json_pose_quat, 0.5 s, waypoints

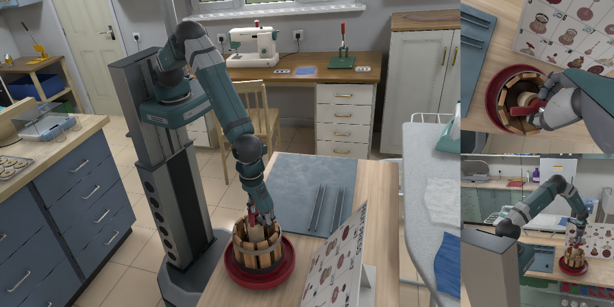R 542 -220 1003, -58 12 -81, 79 -17 -59, 20, tips 13 39 124, 23 70 100, 5 78 103. Base. Camera 1037 -835 1699, -56 64 -53, 79 59 -14
{"arm": {"position": [0.542, -0.220, 1.003], "rotation": [0.238, -0.738, -0.600, 0.197], "gripper": 0.020, "thumb": [0.013, 0.039, 0.124], "index": [0.023, 0.070, 0.100], "middle": [0.005, 0.078, 0.103]}, "base": [0.000, 0.000, 0.000]}

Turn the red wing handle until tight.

{"arm": {"position": [0.544, -0.216, 0.991], "rotation": [0.279, -0.831, -0.456, 0.151], "gripper": 0.004, "thumb": [0.023, 0.072, 0.108], "middle": [0.005, 0.073, 0.106]}, "base": [0.000, 0.000, -0.001]}
